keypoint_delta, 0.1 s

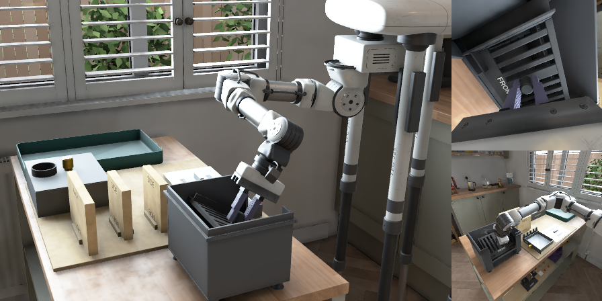R 35 578 1167, -48 85 -23, -83 -52 -22, 24. Base. Camera 711, 0 33 94, 100 -1 0

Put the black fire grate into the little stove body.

R499495500485489496523514506 B500500500
